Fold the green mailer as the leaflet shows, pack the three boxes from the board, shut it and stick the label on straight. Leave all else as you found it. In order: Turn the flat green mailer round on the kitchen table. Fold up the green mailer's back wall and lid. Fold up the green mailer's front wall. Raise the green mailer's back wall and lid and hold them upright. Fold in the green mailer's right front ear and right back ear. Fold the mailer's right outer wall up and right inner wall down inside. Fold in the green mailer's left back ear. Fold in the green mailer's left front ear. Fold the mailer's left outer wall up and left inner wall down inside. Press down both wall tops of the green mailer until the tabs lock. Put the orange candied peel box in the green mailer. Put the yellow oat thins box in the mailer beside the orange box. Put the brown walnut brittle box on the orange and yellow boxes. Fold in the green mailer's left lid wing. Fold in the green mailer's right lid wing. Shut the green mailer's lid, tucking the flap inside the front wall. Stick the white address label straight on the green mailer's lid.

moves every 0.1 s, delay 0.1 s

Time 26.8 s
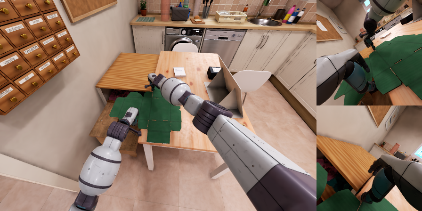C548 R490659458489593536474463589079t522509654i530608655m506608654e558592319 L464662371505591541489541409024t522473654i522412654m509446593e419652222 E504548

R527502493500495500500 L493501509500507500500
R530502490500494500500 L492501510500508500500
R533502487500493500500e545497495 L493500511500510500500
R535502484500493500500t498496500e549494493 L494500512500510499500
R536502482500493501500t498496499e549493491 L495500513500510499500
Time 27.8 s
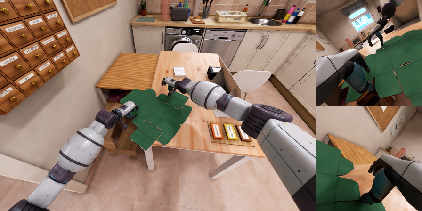C548 R523659440482593533454462580080t521508653i530608655m506608654e605587310 L460662384518591537458541419024t522473654i522412654m509446593e386635243 E504548

R528502469499493500500t500496500 L504500512499510500500
R526502468499493500500 L505500513500509500500
R524502467499493501500 L506500512500509499500
R522502465499494501500 L507500511500510499500
R521502464499494500500 L507500511500509500500
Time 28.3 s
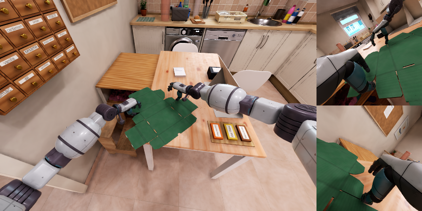C548 R536659424478593531445462575080t521508653i530608655m506608654e624577302 L463662390525591532445541427024t522473654i522412654m509446593e378625257 E504548

R517502464499494500500t501496500 L509500509500508500500
R514502467499494500500e521465495 L509499508500508500500e496486520
R511502468499495500500e515459501 L508499507500508500500e497487519
R510502472499496500500e517487488 L507499507500506499500e500492514
R507502474499496501500e518512478 L507500504500505499500
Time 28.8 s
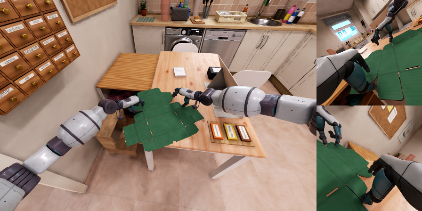C548 R544659409476593529439463570081t521507653i530608655m506608654e636565297 L468662394529591529435541436024t522473654i522412654m509446593e377619267 E504548

R507502475499496501500 L507500504500505500500
R507501473500496501500 L509499504500505500500
R506501468500495500500t501496501 L511498505499507500500
R507502465500494500500 L512498505499508500500
R506501466500495501500t502496500 L512498505500507500500
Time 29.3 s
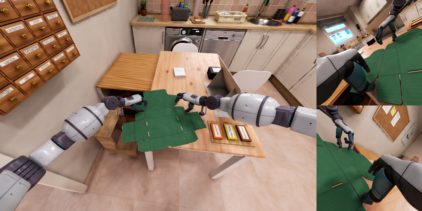C548 R548659394474593526433463564080t521508654i530608655m506608654e646571284 L473662397532591525428541444024t522473654i522412654m509446593e380618273 E504548

R504502467500495501500e516508475 L512500503500506500500
R502502470500495501500e513504479 L511498503500506500500
R501502472500496501500e511505480 L510499502500506500500
R501501473500496500500e511506479 L509498503500506500500
R500501476 L509500502500505500500
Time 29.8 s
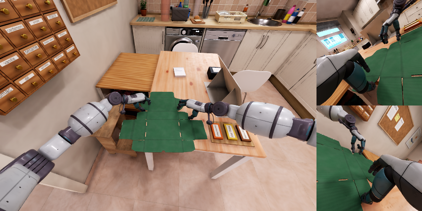C548 R550659380472593524429463560081t521507653i530608655m506608654e652572275 L478661398534591522423541451024t522473654i522412654m509446593e383618277 E504548

R500501486499498501500
hold
Rt501498500
hold
R500499500t501494500i500504500m500504500 L498497500t499495499i500502500
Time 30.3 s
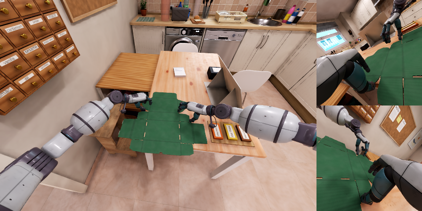C548 R550659375471593523427463558082t521506653i530608655m506608654e654573271 L480661398535591521421541454024t522473654i522412654m509446593e385618280 E504548

R501491501t501490499i500507500m500507500 L495489501t500491499i501505500
R501485501501499500500t501486499i500510500m500510500 L492484501499499499500t500489500i501509501
R499485499502498498500t500489500i500511500m500511500 L490486502498496497500t500491500i501510500
R497490494503496496500t499493500m500511500 L489492502496493494500t500497499i500505499m500500499
R494493491504494495500t499494499i500506500m500511500 L489496503495491492500t500501500i500502500
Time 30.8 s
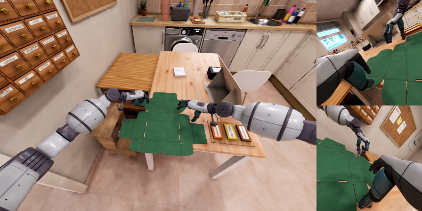C548 R550653374473593525425464555112t522490653i530622655m506622655e656570270 L476655399538590520426543448007t522461653i523422655m509446593e382616278 E504548

R492497488504493495500i500505500m500508500e501490503 L488499503494489491500t500499500i500502500
R491497487505492494500i500506499e501490503 L489500504493488490500t500496499i500505499
R491497486505492493500 L489500504493487490500t500501500i500501500
R491499485504492494500 L489502503494487490500t500499500i500500501m500500501
R491497487505492494500 L488501503494488490500t501495499i501505499m500500499e494504488
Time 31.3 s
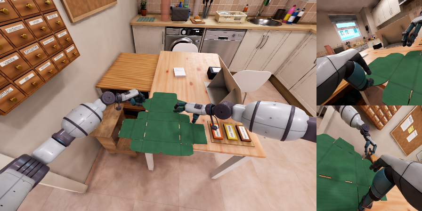C548 R546652367480593530414468540119t521487652i530629654m506630655e656565271 L470654401550585519448547429006t521461653i524424655m509446593e380619272 E504548

R491498487505492494500 L488500503494488490500t500502501i500501500m500500501e494503489
R490499487505493494500 L489500504494487490500t500502501e496503489
R488499488505493494500 L491502504493487490500t499502501i499497501e497502491
R486501490505494494500 L492502505492488491500i500498500e498502494
R482504493505495494500 L494504506491489492500e500502498
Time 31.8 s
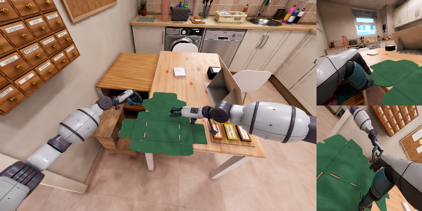C548 R541651362485592536407475526119t521487652i530630654m506630655e656564272 L465654403560577521473545415006t521461653i524425655m509446593e378620268 E504548

R478506495506496494500 L496505507490489493500t500499500
R477506497506496494500 L497504509489489493500
R478506497506496495500 L497504508489489493500
R477506498507497495500 L497505508489489493500
R477506498507497495500 L498506507488489493500
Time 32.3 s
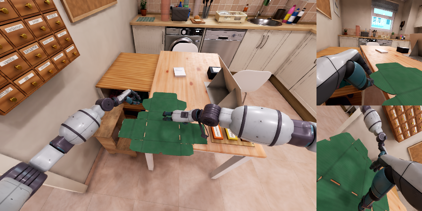C548 R528654360493588547403484516119t521487652i530630654m506630655e650576275 L463656407568571519499527404005t521460653i524424655m509446593e381623267 E504548

R477506497507497495500 L497505508489489493500
R477506497507497494500 L497505508489489493500
R477507497506496495500 L497506507489489493500
R479505498506496496500 L498504506490491494500
R485504498505498496500 L499503504492493496500
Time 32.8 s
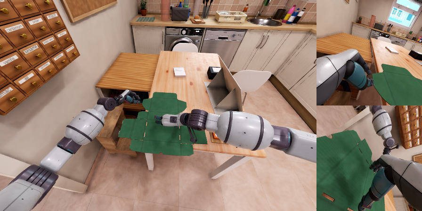C548 R516657359497582557401491508119t521487652i530630654m506630655e643586279 L462659411574565518520505402005t521460653i524424655m509446593e389628267 E504548

R490504498503499497500 L500502503495495498500
hold
L500500501500499500500
L500500500
hold
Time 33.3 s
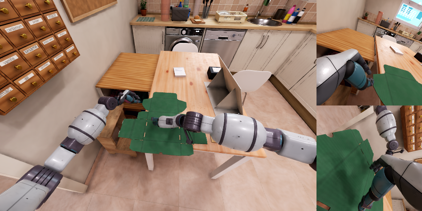C548 R514658359499581559400494507119t521487652i530630654m506630655e641589279 L462659412574564519525500403005t521460653i524424655m509446593e391629267 E504548

hold
hold
hold
hold
hold
L500500499
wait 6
R500504500 L501504501500501499500
R501508500 L503509502500502497500
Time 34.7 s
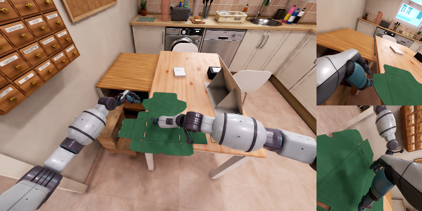C548 R514658359499581559400494507119t521487652i530630654m506630655e640589279 L462659412574564519524500403005t521460653i524424655m509446593e391629267 E504548

R501511500 L503511502500502497500
R501511500 L503511502501502497500
R501510500 L503510501501502497500
R501509501e499502500 L503510501501501497500
R501505500e499500500 L501506501
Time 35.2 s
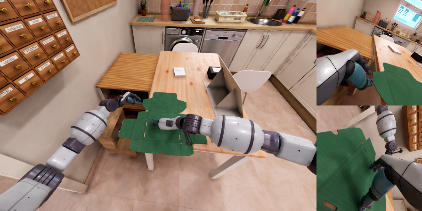C548 R514664359499581559400494507119t521486652i530630654m506630655e640591279 L463665412578560516521500402005t521460653i524424655m509446593e392630268 E504548

Re500500499 L500503501500500499500
R501503501
Rt504500501
hold
R501504501
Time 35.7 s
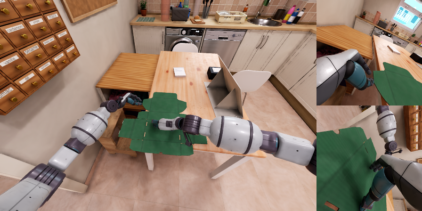C548 R514664359500581559400495507119t519486652i530630654m506630655e639592279 L464666413579559517520500402005t521460653i524424655m509446593e393630269 E504548

R501507501t505500501
R502509500
Rt506501501
R502508501t507501501
Rt509500501
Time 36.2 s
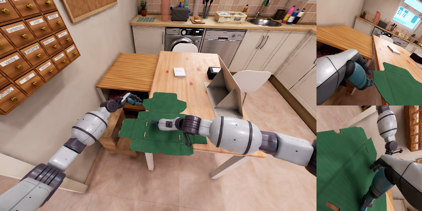C548 R514665359500581559400495507119t518486651i529630653m506630655e639592279 L464666413579559517521500402005t521460653i524424655m509446593e393630269 E504548

Ri502500500
Rt510501501 L502503500500500499500
Rt511501501 L504509500501500496500
Rt511502501i502500500 L508514500501500495500
Rt511502501 L512512499501500495500
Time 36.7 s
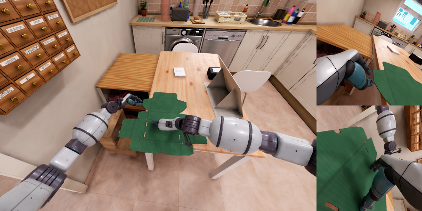C548 R514665359501580559400496507119t519485651i529630653m506630655e639592279 L465669413582555517520500402005t521460653i524424655m509446593e395631269 E504548

Rt512503501i502499500 L516506499501500495500
Ri502499500 L517498500
Rt512503502 L516491501500500498500
Rt513504502i502498501 L514484502t501500500
Ri503497501 L514483499500501499500
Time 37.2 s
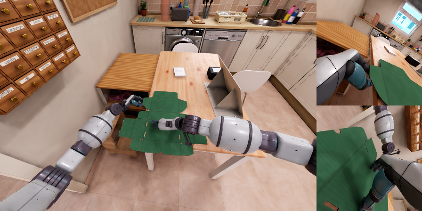C548 R515665359501580559400496507119t520483651i529630653m506630655e639592279 L473666412585550517520500402004t519459653i524424655m509446593e398634268 E504548

Ri503496502 L518486494500502500500
Rt512507503i503494502 L523491488500503500500t504501500
Rt512508503i503493502 L527494484500504500500
Rt512509503i503493502 L527495481500505500500t504502501e499502496
R501509499499500502500i503491503 L525494478500507500500
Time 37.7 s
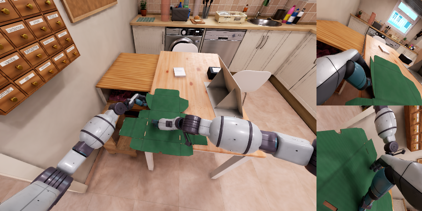C548 R515664359501580559400495507119t522481650i529627654m506630655e639592279 L484661405586550512514500401001t520456652i524424655m509446593e399634267 E504548

Rt511512504i503490503 L521493476500508500500t504505502
Rt510515505i504493502 L516493475502509500500t504508502
Rt508517506i504495501 L510493475505511500500t505511502
Rt508518506 L507497476508512500500t504513503
Rt507518506 L507501476511512500500t503518504
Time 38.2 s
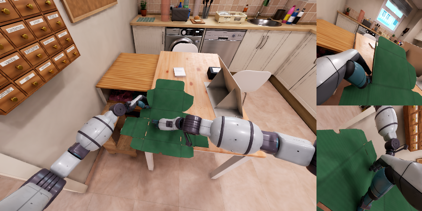C548 R515664359500581559400494507119t524481650i530621656m506630655e640592279 L490656394587550501496508400000t524448650i524424655m509446593e393632265 E504548

Rt506518506i503497501 L507504477512512500500t501522505
Rt506518505i503496501 L508506480513511500500t499526506
Rt506518505 L508508483514511500500t496529506
Rt506517505i502498501 L507510485515511499500t493532506
R501512504t507516504i502499500 L507511488515511499500t490535506
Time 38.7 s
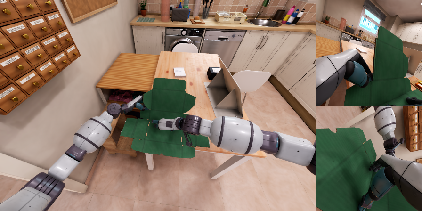C548 R515664359500581559400495507119t522486652i530621656m506630655e640592279 L489652387586551495475532408000t531447650i524424655m509446593e395635262 E504548

L507513489516511500500t488537505
Ri502500500 L506513489516511500500t486540505
Ri502503499 L505514490516510500500t484542504
Ri502505499 L504516490516510499500t482542504
Rt508513503i502506498 L503516490516511499500t481543503
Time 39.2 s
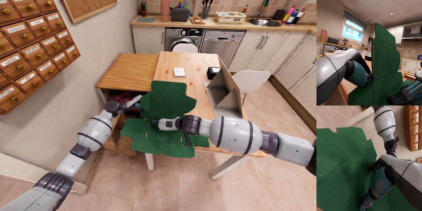C547 R515664359501581559400496508117t521488652i530621656m506630655e639592280 L490649384584554492459553426000t531450651i524424655m509446593e401637265 E504548

Rt508512503i502507498 L502517491516511499500t479543502
Rt508511503i502507497 L501518491517511499500t478542502
Rt508510503i502508497 L499519491517512499500t477541502
Rt508509503i502509497 L498520490516512499500t479542502
Rt509508503i502510497 L496521489515511498500t482542502e508502503
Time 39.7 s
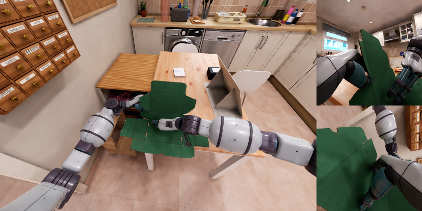C547 R514664359502581559400496508117t521490653i530625655m506630655e639593280 L490647381581558491445569453000t519447649i524424655m509446593e406637270 E504548

Rt509507502i502510497 L496521488515511498500t487543503
Rt509506502 L495521488515511498500
Rt510505502 L497521488514511498500t493544504
Rt511505502i500501499 L497520487514511498500t495544505
L497521486514511498500t497544505i500502500
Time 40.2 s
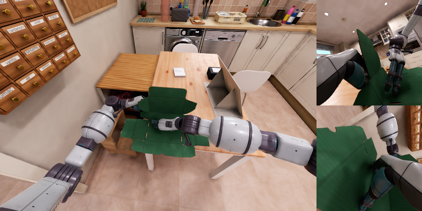C547 R514665359502580559400496508119t520489653i531632653m506630655e639592280 L489647375579561492438578486000t514446648i523422655m509446593e407636274 E504548

Rt511504502i500501500 L497522486512510499500t499544505i500503500
Rt512504502 L497522486510507501500t501545506
Rt512503502i500501500 L498523485506502503500t503545506i501505500
L497523485502499503500t505545506i501505499
Rt513502501i500498501 L498523491500499502500t505545506i501505499
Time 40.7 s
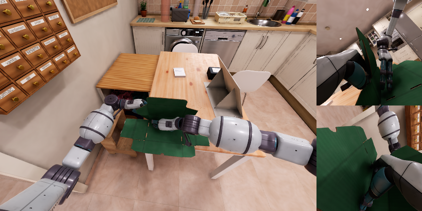C547 R514665360501580560400496507119t520489652i530632653m506630655e639592281 L489647368574567497433574504000t520447649i524425655m509446593e403636270 E504548

L498523498t504545505i500502499
Rt513502501 L500512501499500497500t505524501i500498500
Rt513503501i500499501 Lt509513501
Rt513503501 Lt510506502
Rm498502500 Lt512501502
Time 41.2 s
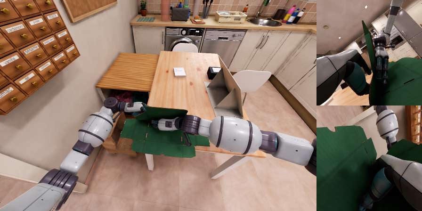C548 R514664359501580560400497507119t521487652i530631653m507629655e639592280 L489651367574567498433574504025t516480654i524424655m509446593e404637267 E504548

Ri500498501 Lt513496502
Ri500499500 Lt514493501
Rm497502499 Lt514490501
Lt514488500
Lt514486499
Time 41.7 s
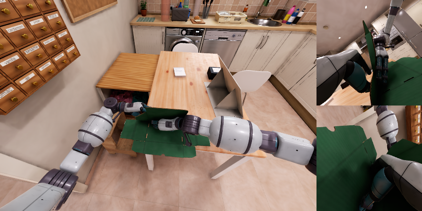C548 R514664358501580559400497506119t521486651i530631653m507629654e639591280 L488651367574568498433574504020t519475655i524424655m509446593e404637267 E504548

Ri500497501 Lt514484498
Rm496503500 L503504498498500499500t514481497
Rt513505502 Lt514480497
Ri501497501 Lt513478496
Rt514507502i501496501 Lt513477495
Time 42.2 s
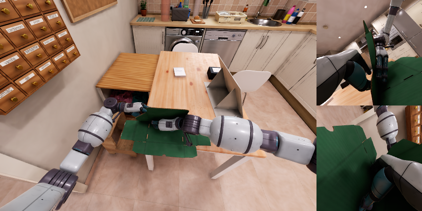C548 R515664358500581559400496505119t521484651i529630653m507629654e640591280 L488652367574568498432574504015t521470655i524424655m509446593e404637267 E504548

Ri502494502m495504500 Lt512476495
Rt514508503i502493502m495505500 L504502498t512475494
Ri502492502 L506503504497502496500t512474493
Rt513510503i502491502m495506499 L508504512495505493500t511477493
Rt513510503i502489503m494506499 L501507523492502493500t506492497
